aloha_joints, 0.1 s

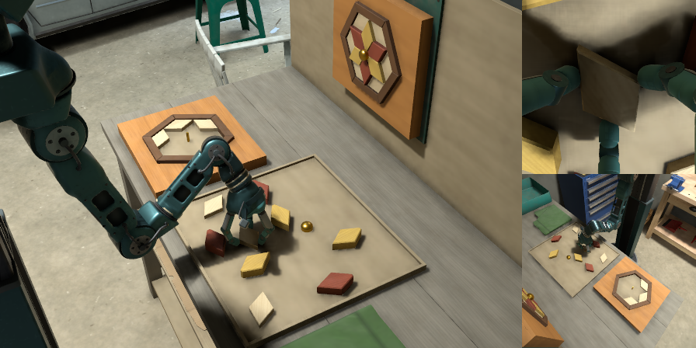R joints -8 10 116 -36 -103 -132, 444 -13 27, 0 0 -100, -55 83 0, 52, tips 0 -34 152, 30 17 152, -30 17 152. Torso joints 647. Base. Camera 43 -1060 1098, 31 72 -62, 90 -43 -6
[-0.140, 0.181, 2.021, -0.635, -1.802, -2.296, 0.35, 0.000, -0.034, 0.152, 0.030, 0.017, 0.152, -0.030, 0.017, 0.152, 0.647, 0.000, 0.000, 0.000]

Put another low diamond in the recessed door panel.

[-0.140, 0.181, 2.021, -0.635, -1.802, -2.296, 0.24, 0.000, -0.027, 0.150, 0.020, 0.012, 0.148, -0.019, 0.011, 0.148, 0.647, 0.000, 0.000, 0.000]
